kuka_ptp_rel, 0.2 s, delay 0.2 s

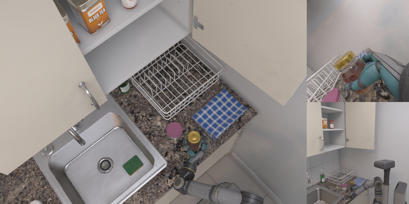R joints -16 -5 15 134 97 -89 35, 418 -37 971, 89 -44 -9, -44 -90 0, 62, tips 11 3 104, 17 76 105, 3 78 105. Torso joints 359. Camera 125 277 2341, 38 -20 -91, -63 -77 -9

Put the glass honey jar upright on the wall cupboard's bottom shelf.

PTP_REL {A1 -0.46, A2 -0.16, A3 -0.57, A4 -0.20, A5 -0.07, A6 0.03, A7 -0.38}
GRIP(47.2)
SET_torso({t1 17.9})
